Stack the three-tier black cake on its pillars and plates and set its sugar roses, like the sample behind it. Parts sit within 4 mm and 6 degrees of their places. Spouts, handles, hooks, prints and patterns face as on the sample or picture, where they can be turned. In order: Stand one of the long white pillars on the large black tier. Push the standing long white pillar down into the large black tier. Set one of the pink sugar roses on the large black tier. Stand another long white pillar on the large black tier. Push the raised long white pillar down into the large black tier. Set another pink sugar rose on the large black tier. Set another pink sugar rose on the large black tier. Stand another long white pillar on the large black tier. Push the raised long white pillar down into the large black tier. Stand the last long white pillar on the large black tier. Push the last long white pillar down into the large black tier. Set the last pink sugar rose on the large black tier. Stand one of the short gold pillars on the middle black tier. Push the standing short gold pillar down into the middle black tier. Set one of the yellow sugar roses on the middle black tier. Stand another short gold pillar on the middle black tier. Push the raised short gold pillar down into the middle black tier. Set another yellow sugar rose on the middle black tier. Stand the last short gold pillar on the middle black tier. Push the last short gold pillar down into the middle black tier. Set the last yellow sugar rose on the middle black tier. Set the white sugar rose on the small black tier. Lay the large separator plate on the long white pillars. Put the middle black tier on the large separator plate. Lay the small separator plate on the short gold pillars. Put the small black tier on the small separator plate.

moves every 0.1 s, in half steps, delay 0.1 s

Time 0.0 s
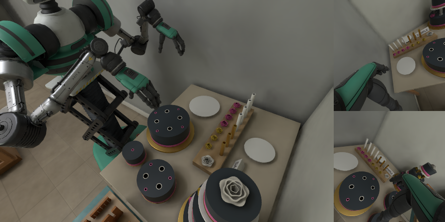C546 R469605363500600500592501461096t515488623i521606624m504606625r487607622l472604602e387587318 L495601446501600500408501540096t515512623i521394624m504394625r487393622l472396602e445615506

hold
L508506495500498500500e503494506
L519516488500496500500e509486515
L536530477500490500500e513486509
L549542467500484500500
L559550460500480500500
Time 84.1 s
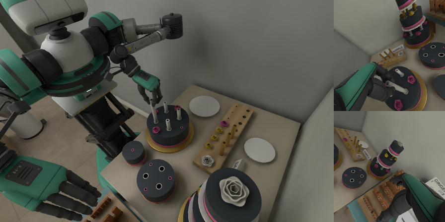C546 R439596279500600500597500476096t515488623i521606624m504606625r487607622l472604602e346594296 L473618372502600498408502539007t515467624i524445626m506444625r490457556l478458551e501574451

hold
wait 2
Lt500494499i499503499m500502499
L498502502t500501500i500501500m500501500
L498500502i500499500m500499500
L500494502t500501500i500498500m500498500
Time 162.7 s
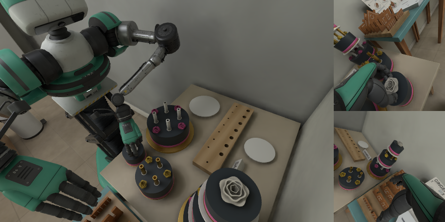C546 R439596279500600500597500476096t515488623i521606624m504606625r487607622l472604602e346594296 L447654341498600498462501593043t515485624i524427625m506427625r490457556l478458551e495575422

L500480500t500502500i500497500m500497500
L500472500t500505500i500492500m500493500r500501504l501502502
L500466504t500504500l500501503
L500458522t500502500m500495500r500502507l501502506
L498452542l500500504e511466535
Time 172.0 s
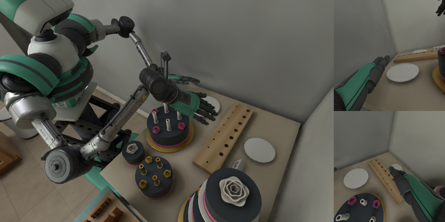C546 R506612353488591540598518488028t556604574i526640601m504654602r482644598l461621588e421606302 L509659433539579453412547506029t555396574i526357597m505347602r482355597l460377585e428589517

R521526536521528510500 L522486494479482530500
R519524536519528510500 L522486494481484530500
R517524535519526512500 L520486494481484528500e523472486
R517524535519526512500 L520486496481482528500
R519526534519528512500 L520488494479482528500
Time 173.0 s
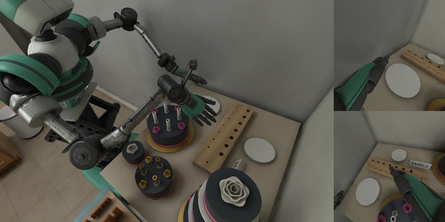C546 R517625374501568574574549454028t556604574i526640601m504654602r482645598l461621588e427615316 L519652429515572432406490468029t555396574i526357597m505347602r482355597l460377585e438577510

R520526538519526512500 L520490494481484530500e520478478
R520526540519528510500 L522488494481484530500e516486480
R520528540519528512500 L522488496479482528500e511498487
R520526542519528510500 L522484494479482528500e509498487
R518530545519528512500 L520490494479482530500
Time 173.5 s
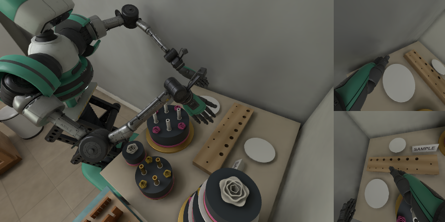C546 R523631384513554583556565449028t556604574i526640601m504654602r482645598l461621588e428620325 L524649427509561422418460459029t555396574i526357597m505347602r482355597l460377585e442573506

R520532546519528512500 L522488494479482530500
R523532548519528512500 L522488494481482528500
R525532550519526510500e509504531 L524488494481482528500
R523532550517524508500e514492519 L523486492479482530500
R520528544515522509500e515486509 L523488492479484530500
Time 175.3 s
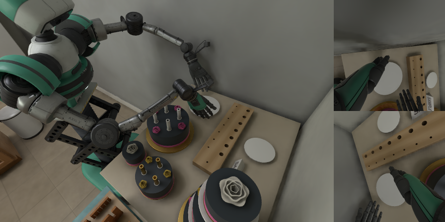C546 R533643403535537586528583453028t556604574i526640601m504654602r482645598l461621588e433620338 L536642423509537408459417463029t555396574i526357597m505347602r482355597l460377585e448580496

R494530519500502500500 L488530481
R497520516 L496518482
R502510522 L496510478
R504504526 L496504474
R504498520m500501499r500499501 L496498480
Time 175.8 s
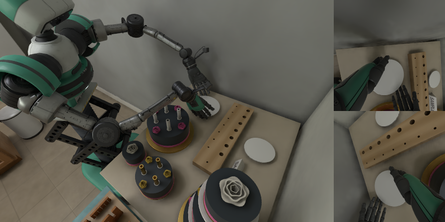C546 R532649408536537586528583452029t556604574i526640601m504654601r482646596l461621588e432622341 L534648418509537408459417462029t555396574i526357597m505346601r482354596l460377585e449582494

R499498512m500500499r500497502 L497498486
Rm500499502r500496504 Lm499503503r500503504
Rm500498502r500495505 Lr500504505
Rm500497503r499498503 L497498492496500500500m499504504r500505506
Rm500497503r499497504 Lm499504505
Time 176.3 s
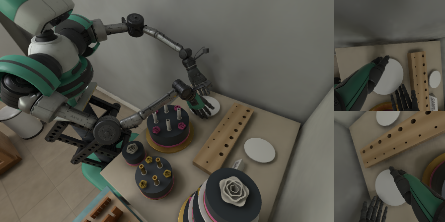C546 R532649409536539585527583451030t556604574i526640601m505657598r483648593l461621588e433621342 L534648417510538408459417461030t555396574i526357597m505344599r482352594l460377585e449581493

Rm500495505 Lr500505506
Rr500495506 Lm498504504r500506507
R501496506r500494507 L497496492m498505505
R501482506r500494507 L497482492m498505506r500507508
R499462508m500495506r500494508 L497464492m499504505
R497436508506496497500r500494508 L497438492496500500500m499505505r501507508e497468510
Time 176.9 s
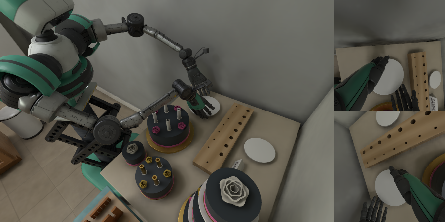C546 R532648409536539585527583451029t556604574i526640601m505656598r482648593l461621588e433621342 L534647417510539408459417461030t555396574i526357597m504345600r482353595l460377585e449580493

R497418508m499494507r500492509 L495418490494498501500m499505506e493456515
R495404507506494499500r500492510e519470490 L491402489494496501500r501507508
R491398509506494499500m499494507r500491510e524458480 L485398489494496501500m499505506r501507507
R485394509506492499500m499493508r500491510e524458478 L479394488494496501500
R477396510506490499500r500492509e520462482 L473396488494496501500
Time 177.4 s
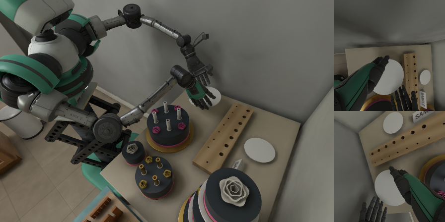C546 R531629409534539586529583451029t556604574i526640601m504655600r482647595l461621588e437614339 L533627417513539409461418459030t555396574i526357597m504346601r482354596l460377585e447569497

R467400513506490499500m499493508e516468480 L463400487494494503500m499506506r501508508
R459406514506490497500r501492508 L453408488494494501500r501509509
R455430514506490497500m500493508r501492508 L451430489492496501500
R461452514508492499500r501492509 L457452490492498501500r501509509
R475476512508494499500m500492509r501490510 L471476489m499506507
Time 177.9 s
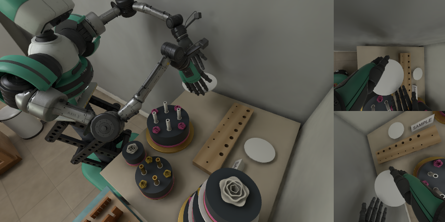C546 R523607409529540587532582452028t556604574i526640601m504654601r482646596l461621588e441606334 L524605418519540410463418456029t555396574i526357597m504346601r482354596l460377585e441557504

Rm499492509 Lr501509510
hold
Rm499493507r500490510
Rm499494506 Lr501510511
Rr500490510l500499500 Lm499507508r501511511 B499500499
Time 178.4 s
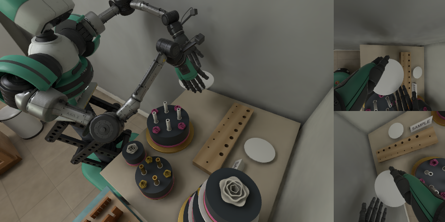C546 R521604409528540587532582453028t556604574i526640601m505653602r483645597l461621588e440606333 L521603418519540410464418455030t555396574i526357597m505345601r482354596l460377585e439555506

Rm499493507 Lm499508508 B493499490
B480497474
Rl499504495 Lr501511511 B466495455
B455494442
Rm498493507l499504495 Lm498507507 B450494434
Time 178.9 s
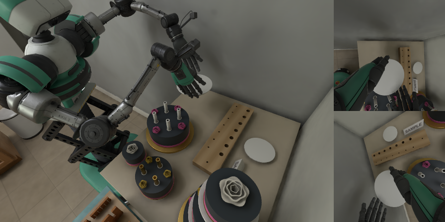C546 R515605398533540585529582450028t556604574i526640601m505653602r482645597l461619590e429606328 L516604408513540409462418458029t555396574i526357597m505347602r482355597l460377585e438556501

R491492515r500489510 B449494434
L497498490 B455495440
Lr501511511 B465496454
Rr501488511 B479497471
Rr501490511
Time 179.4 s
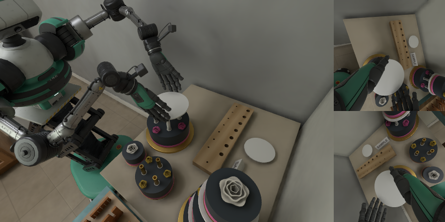C546 R484603367551540576519582445028t556604574i526640601m504653602r482645597l461620588e387606317 L487602376494541409453418467029t555396574i526357597m505347602r482355597l460377585e433555483

Lm498507508
Rm499494507r501489511
hold
Lm498507507
Rm499494506
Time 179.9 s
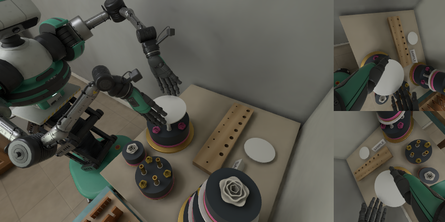C546 R483605365552540575517582445028t556604574i526641601m504654602r482645597l461620588e383606316 L486603374492540409453418468029t555396574i526357597m505346602r482355597l460377585e432555482

R501496514m499493506
hold
Rm499494506r502489511 Lr501512512
Rm499493507
hold
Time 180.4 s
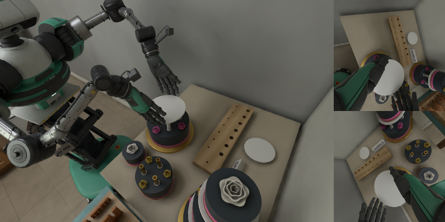C546 R482604364552540575517582445028t556604574i526641601m504653602r482645597l461620588e383606316 L485603374492540409452418468029t555396574i526357597m505347602r482355597l460377585e432555482

hold
hold
R503500536m499493508 L490502497
R503504554508496497500 L487506507490500503500
R502506562r501488512 L487508515r501512511
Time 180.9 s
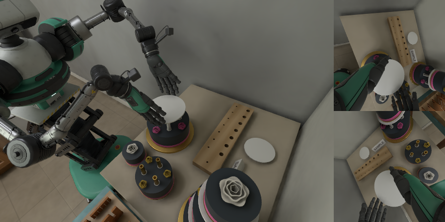C546 R482604365552540575517582445028t556604574i526641601m505653601r483646597l461620588e384606316 L485603374492541409452418468029t555396574i526357597m505347602r482355597l460377585e432556482

R501504554m498492509 L489506513490500503500m497507508r501512512
R502502538r500486514 L490502501
Lm498509509r502514514
R502498518r500485514
Rr500485515 Lm498510510r502515515
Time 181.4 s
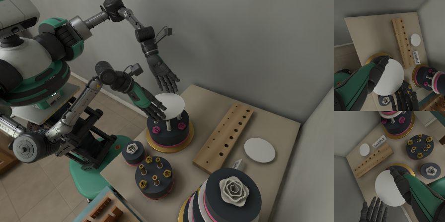C546 R482606372551541575517581444029t556604574i526641601m505655600r483647595l461620588e385607320 L485605380494541409453418466030t555396574i526357597m504345600r482353595l460377585e430557487

Rm498491509r500484515
Lm498510511r501516515
Rm498491510r501483516
R502496518512496495500m498490510 Lm498511511r502517516
Lm498511511
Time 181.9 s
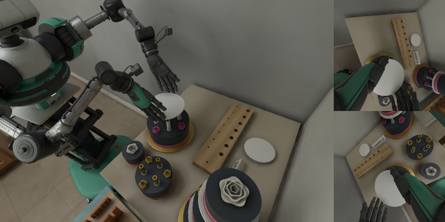C546 R482606372551542575517581444029t556604574i526641601m504655601r482646596l461621588e385607320 L485605380494541409453419466030t555396574i526357597m504345601r482354596l460377585e430557487

Rr501483516 Lr502517516
Ri501503496m498490510
R502498520r501482516 L490498481
R504508518m498489510r501482516 L492508477488504503500m497511511r501517516
R503520514512498497500 L491518473r501518516
R503526514m498490510r501482516 L491522473
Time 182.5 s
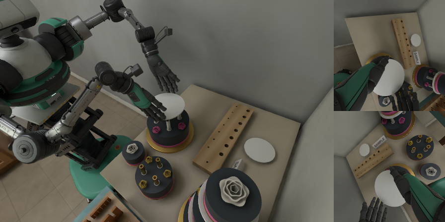C546 R482607372551542575517581444028t556604574i527641600m504653602r482645597l461621588e385607319 L485606380494542409453419466029t555396574i526357597m505346601r482354596l460377585e431557486

R502524518m498489511 L490520477
R502520520 L490518481m498511511r502518516
R502514518m498489511r501482516 L490516483r502518516
R501508516 L491510485
R499502516 L491502487
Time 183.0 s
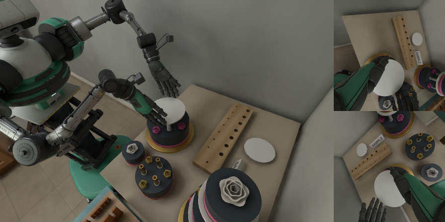C546 R482613371551542575516581443028t556604574i527641600m504653602r482645597l461621588e383610319 L485612379493542409452419466029t555396574i526357597m504347602r482355597l460377585e432559485

R499498516m498490510 L491498487
R499498516m498491509 L491498489
R501498514 L493498489m497509509
R501496514m498492508r501485514 L493498489m497508508
R501496514m498493507 Lm497507507r501515513
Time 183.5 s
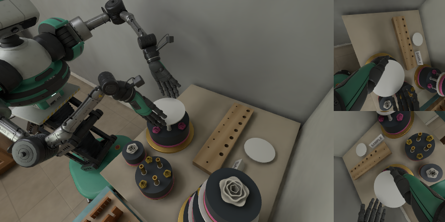C546 R481614370551541575516581444027t556604574i527641600m504651604r482643599l461621588e382611318 L485612380493541409452419467028t555396574i526357597m505349605r483357600l460377585e431560486

Rr502486512 Lr501514512
Rm498494506r502485513
Rm499495505 Lm497506506r500513511
R501498514r501486512 L491498489r500512511
R497498506m499496504 L494498497m497506505
R494498497r501487511 L497500506r500511510
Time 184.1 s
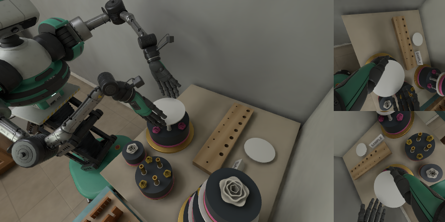C546 R481613369551541575517582445027t556604574i527641600m504651605r482643600l461621588e382611318 L485612380493541409452418467028t555396574i526357597m504349605r483358600l460377585e431560487

R491498487 L501500516
R490496483 L502498520m498503503r501507506
R491488485m500503497r500495504l500499500 L502488518e492502517
R493478487504500498500m501505494r500499501 L501478514m502494494e491492513
R495470490m501505494r500503498 L503468510m502493493r500496497
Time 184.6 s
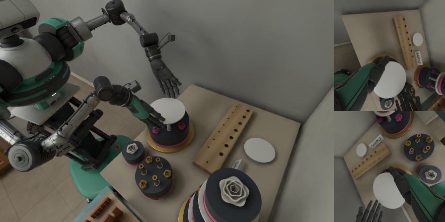C546 R480613366551538577518583447026t556604574i527641600m503648608r484633609l461621588e379612316 L486612384492538408453417470025t555396574i526357597m502354610r483366608l460377585e430562490

R497466492r499507494l499504495 L503466508m502493493r499492493
R498478496r499509492 L503480506r499491492
Rr499508492 Lr499493493
Rr500506494 Lr500496495
hold
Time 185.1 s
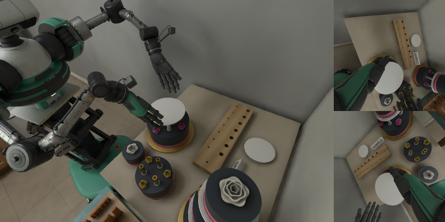C546 R479607364552537577519583448028t556604574i527641600m504653602r483642601l461620588e380610315 L487606386492537407453416471029t555396574i526357597m504347602r482357600l460377585e428560491

L498498500
hold
Rr500500499
hold
R498500498r499500500 L500498498
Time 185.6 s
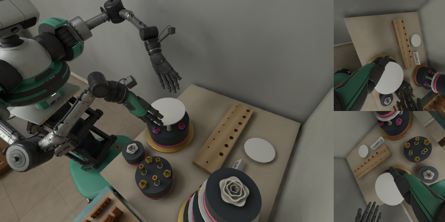C546 R479607364551537577519583448028t556604574i527641600m504653602r483645598l461621588e380611315 L487606386492537407453416471029t555396574i526357597m504346602r482355597l460377585e428560492

R497500492 L497486484500502500500
R495502484500502500500r500500501 L493474467500504500500
R494504478 L488468437500506500500
R494504476500502500500e488500483 L486474411500508500500
R494502474500502500500 L480480393500510500500e527478421
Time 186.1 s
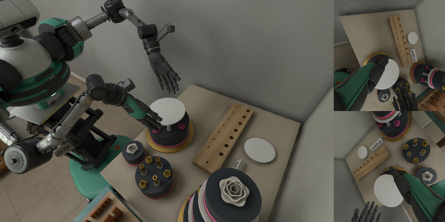C546 R478608361552537577518583448028t556604574i527641600m504653602r482645597l461621588e379611314 L485601377489537408453416473029t555396574i526357597m504346602r482355597l460377585e430558487

R491504473502504500500 L480482389498510500500
R491506467 L480480389498510500500
R489506463500504500500 L480484391498510500500
R488506461500506500500 L480490391498512500500e513502406
R488508461500506500500 L480502391498514500500e509510403
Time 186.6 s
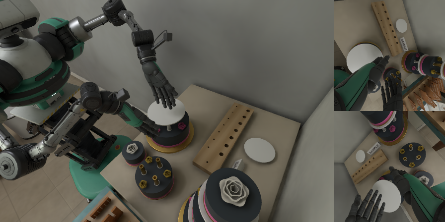C546 R476609353555536575517584448028t556604574i527641600m504653602r482645598l461621588e375612309 L479597349480536409451416478029t555396574i526357597m504346602r482355597l460377585e437555465

R490508461500506500500 L482522395498516500500e505524403
R488508461500506500500 L483546405498516500500e502538409
R488506461500506500500 L487572423498516500500e499552422
R488506461502506500500 L491590443498514500500e496560436
R488506459502506500500 L495600464498510500500
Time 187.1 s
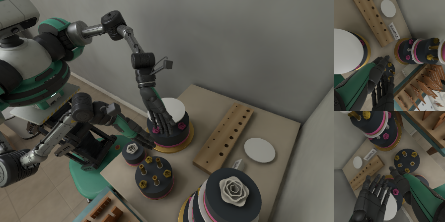C546 R473611343559536572514584447028t556604574i527641600m504653602r482645598l461621588e369613305 L474608325466535412449415486029t555396574i526357597m504346602r482355597l460377585e438563442

R488508461500506500500 L498596480500508498500
R488508461500506498500 L499580494
R488508461500506498500 L500554498500502500500
R488506459500508500500 L500528502
R488506459500508500500
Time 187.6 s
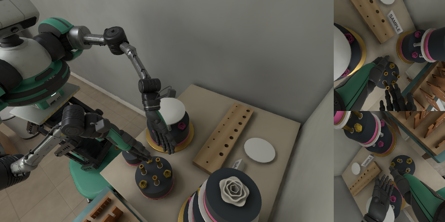C546 R471613333563535570512584447028t556604574i527641600m504653602r482645598l461621588e363614302 L474626321461534414448415490029t555396574i526357597m504346602r482355597l460377585e437576434

R488508461500506500500 L500500500
R488510461502506500500
R488512461502506500500
R488512461500506500500
R489512463500506500500
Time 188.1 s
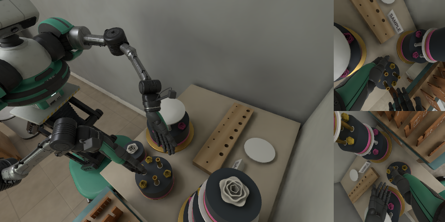C546 R468616322567534566508585447028t556604574i527641600m504653602r482645598l461621588e358615299 L474628321462534414448415490029t555396574i526357597m504346602r482355597l460377585e437577433

R489514463500506500500
R491518467500508500500
R491524473500508500500
R492526477500506500500
R492526479500506500500
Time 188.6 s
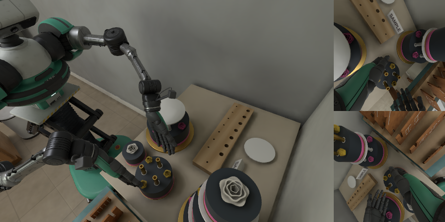C546 R466621313571534562505585447028t556604574i527641600m504653602r482645598l461621588e353616297 L474628321462534414448415490029t555396574i526357597m504346602r482355597l460377585e437577433

R494522482e483504494
R495522486500504500500e485502493
R497518490500504500500
R500516496
R500516498500502500500
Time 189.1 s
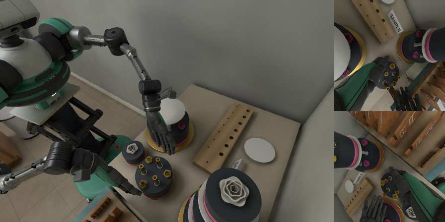C546 R465626310573534559503585447028t556604574i527641600m504653602r482645598l461621588e349618296 L474628321462534414448415490029t555396574i526357597m504346602r482355597l460377585e437577433

R498516500500502500500
hold
hold
R500498500
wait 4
R502514502502500498500 L495514494
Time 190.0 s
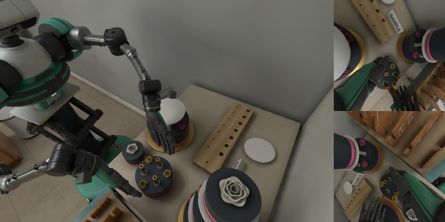C546 R465629309574534558503585447028t556604574i527641600m504653602r482645598l461621588e348619296 L474628321462534414448415490029t555396574i526357597m504346602r482355597l460377585e437577433

R503532506 L491530491
R503544506 L491544491
R502542504 L495542494500500498500
R505532506 L495534494e495512488
R505520512 L491520491
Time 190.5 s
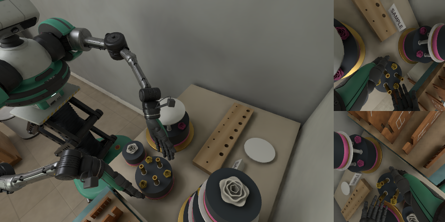C546 R465637310574533559503585448028t556604574i527641600m504653602r482645598l461621588e347621298 L473636319462534414448415490029t555396574i526357597m504346602r482355597l460377585e436581431

R509508515 L489508485
R514504519 L486504481
R516500519r500497502 L484500479
R516500523i500502498m500500501r500497503 L482500478
R516498523i500502498r500498502 L482500480r500502503
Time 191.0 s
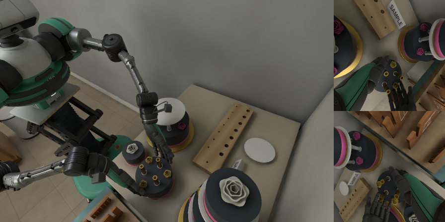C546 R468639313574534558502585447030t556604574i527642599m504655599r483647595l461621588e349622300 L470638316462535414447416489030t555396574i526357597m504344599r483352594l460377585e434582428

R514498521i500501498r499497504 L484500481i500501501r499502503
Ri500501498r499496505 Lm500504505r499503505
Ri500500499 Li500501502m500505506r499505506
Ri499500500m500495506r499493508 L489500491m500506507r499507509
Ri500500499m500494507 Li501501502m500507508r499508509
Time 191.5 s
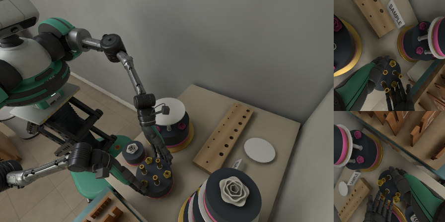C546 R469639315574536557501584445032t556604574i527645595m504658597r483649592l460621588e351622301 L469638314463537415446417487032t555396574i526356596m504343597r483351592l460377585e434581426

Ri500499499m500494508r498493508 Lm500507508r499508509
R507498513i500499499m500492509 Lm500507508r498509510
Ri500500498m500492509r498493508 Lm500507508
R507496513i500500498r498492509 L489496491i500501501m500508509
R507484513i500501496m500491510r498492509 L489484491m501508509r499509510
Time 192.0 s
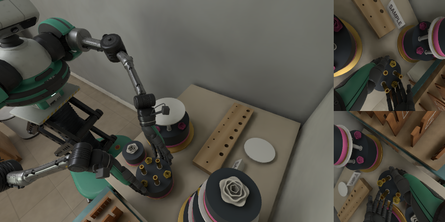C546 R469639315574537557501583445031t556604574i527644596m504656598r483648593l460621588e351622301 L469638314463537415446417487031t555396574i527356597m504344599r482352594l460377585e434581426

R505466514i500502496m500490511r498491510 L489466491m501508509r499510511
R505442516507496493500i501503495m501489511 L487442491492500505500m501509510
R505420516505494493500i500499501m502489512r500490511 L485422491492498505500m502509510r500511512
R506408518505490493500i500498504 L485408493492496505500m502510511r501512513e505448516
R506400520505488493500m503489512r501489512l500499500 L486402497492494505500i500500499e506444518
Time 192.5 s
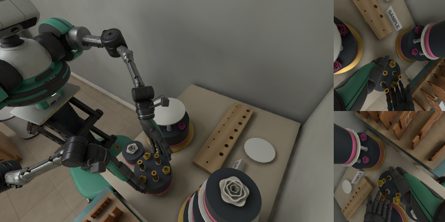C546 R469629315573537558502584445032t556604574i527646593m503656598r481648593l460621588e353620300 L470628315465537414447417486030t555396574i527357597m504345599r481352594l460377585e435576428

R508398525505486493500i500498502m503488513 L488398501492492505500m502511512r501513513
R511398531508486495500m503487514r501488513 L489400507492490505500r501513513
R512402541508484495500m502487514r500488513l499504495 L491402515492488503500m502511512
R513406551507480493500m502486513r500487514l499505494e544466502 L492406523492488503500r501513513
R516412561507478493500m502487513r500486514 L493410535490486505500i499500501r501514513e499444550
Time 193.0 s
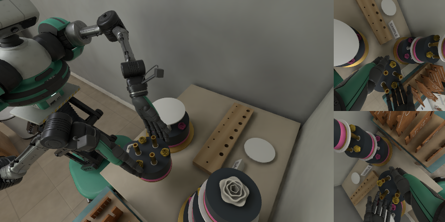C546 R470606319566537565506584446030t556604574i527643597m504655600r482647595l461620589e362611298 L471606320475538411448417480030t555396574i527357596m504346601r482354595l460377585e436561435

R519422573507476493500r500486514l500502497 L496420545490484505500m501510510r501514514
R522434586507474493500m502487512l500499500 L499432554490482503500
R525454596507474493500r500486514 L502452564490482505500r501515514
R528470602508476495500m501487513l500499500 L505468572490482505500m500511511
R528482606508478495500l499504495 L507480574490484503500i500500499m500512511e491482579
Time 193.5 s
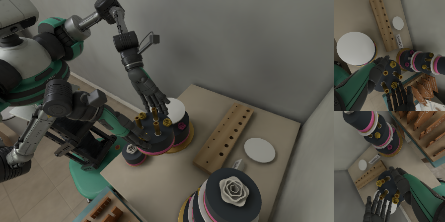C546 R474592335554537576516584447029t556604574i527643596m505653602r483646597l461619590e374602302 L474591336490538408453417471029t555396574i526357597m505346601r483354596l460377585e435548450

R526490608510480495500r500486513l499504495 L507490576490488503500r500515515e491490575
R524496608509484493500 L509494575490490503500m500511511r500515515
R524496610509484493500m501487512 L511494575490490503500m500512511
R524498610510486495500 L511496575490492501500m500512512r501515514
R524500608510486495500e528494542 L511498573490494501500i500500501r501516514e485512572
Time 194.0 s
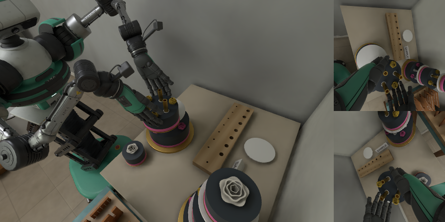C546 R480592357543538582523583450029t556604574i527643596m505653603r483645597l461620589e383600311 L480592359502538408457417465029t555396574i526357596m505347601r482354597l460377585e432545469

R522504602510488495500m501488511e523488530 L508504568490494501500r501516514
R514510583512490497500e514494523 L504508548490494501500m500511511
R508514560512490497500m501489510 L500514524490496501500
R504508538r499486512 L498506502
R500500526m500489510 Lr502515514
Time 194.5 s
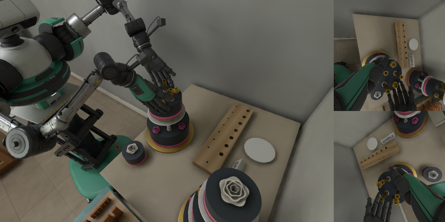C546 R484596373537538585526583451029t556604574i527643596m505653603r483645597l460620589e388598318 L483596375508538408459417462029t555396574i526357597m504347602r482355597l460377585e428547483

L492490483488502499500
Rr500486513
Rr500485514
L493490485
Li500500499
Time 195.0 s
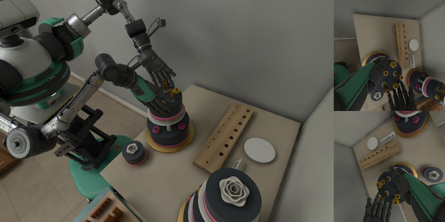C546 R484597373537538585527583451029t556604574i527643596m504653601r482646596l460620589e388598318 L484596376509538408459417462029t555396574i527357597m505346602r482355597l460377585e428547484

Rm500488512 Lr503516514
R498490520r501484515
Lr503516515
Rr502484516 Li500500501
Lm498512512
